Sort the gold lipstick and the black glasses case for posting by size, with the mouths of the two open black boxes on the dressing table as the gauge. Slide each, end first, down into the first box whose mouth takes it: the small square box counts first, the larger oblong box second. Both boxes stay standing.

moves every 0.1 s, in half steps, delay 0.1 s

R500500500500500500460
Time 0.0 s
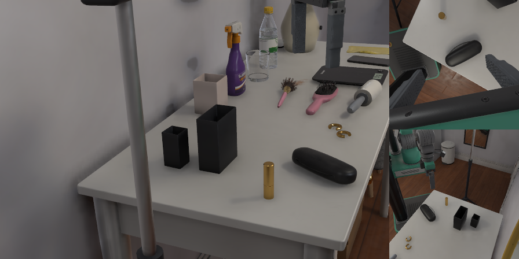C523 R555568493500600500467500594110e596483411

R492514494500506503460
R480534487499514507460
R466556478500520513500
R456568475499526517460
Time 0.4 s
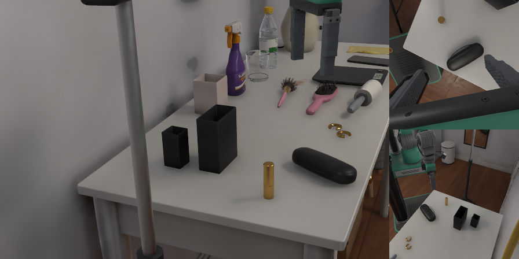C523 R552573491497600500473499596101e596483411

R453574472498528519460
R453578472499530520462
R454580474499530520500
R454580474499530520500
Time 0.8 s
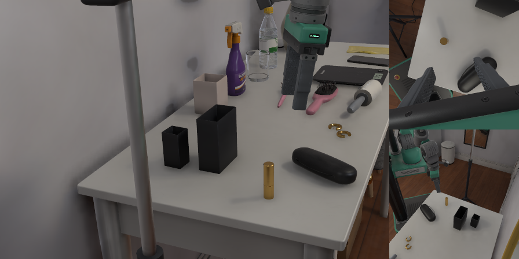C523 R542589486485599501493497600069e596484411

R456580478499530520500
R461580482499528520500
R467574487499524517500
R476564491500520513500
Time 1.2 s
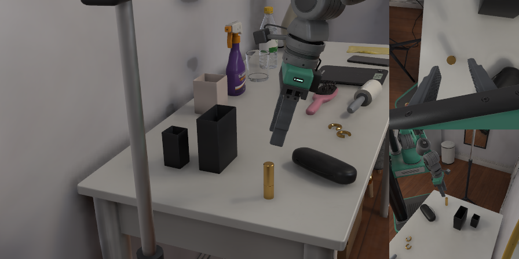C523 R534605481473596505514499599050e594487413

R487542497501514508500
R496520499
hold
hold
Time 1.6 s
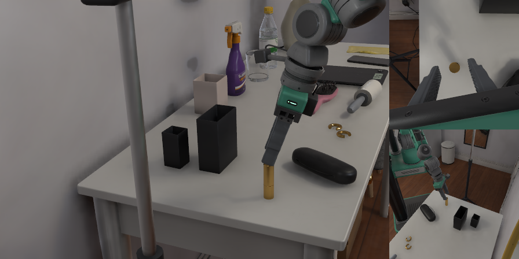C523 R531613481469595507522500598050e593489416

R500502500
R497512500
R496524502
R496530502
R497526500
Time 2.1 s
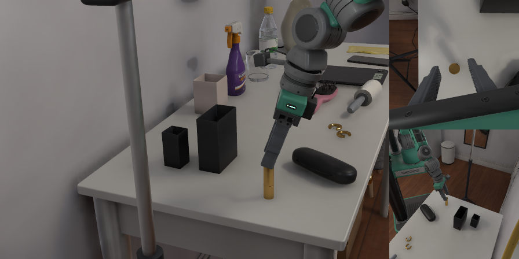C523 R531615481469595507522500598050e592490418

R497514500
hold
hold
R500500500500500500460
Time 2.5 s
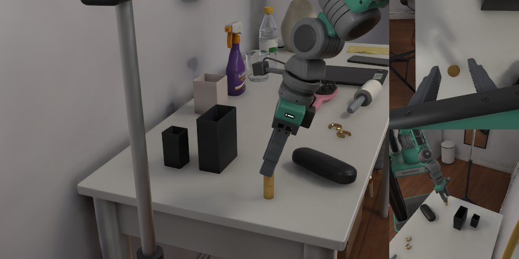C523 R531619481469595507522500598050e591492419

R500500500500500500460
R500500500500500500460
hold
R500500500500500500460
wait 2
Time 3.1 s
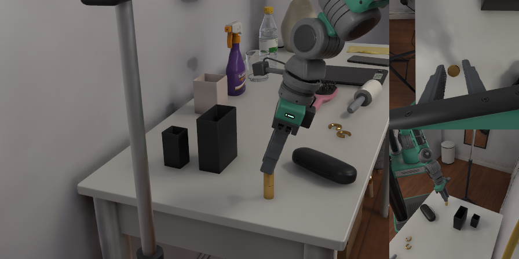C523 R531619481469595507522500598026e591492419

hold
hold
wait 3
R500474500500502500500
R499446502500506500500
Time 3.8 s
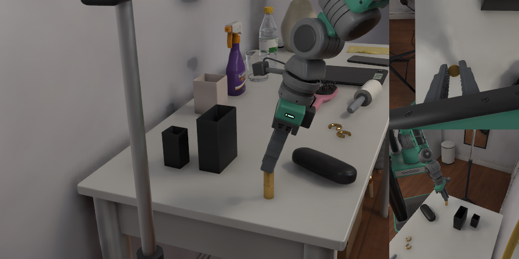C523 R531618481469595507522500598020e591491419

R493416505500512500500
R487402510500518500500
R473396524500522500500
R459404539498524499500
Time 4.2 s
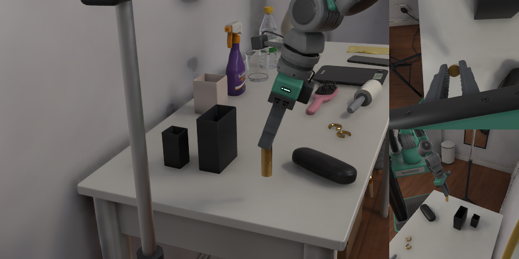C523 R529601482469594511532499595020e594486411

R439426556497524500500
R425450568499524502500
R414476575502524501500
R411492580502524501500
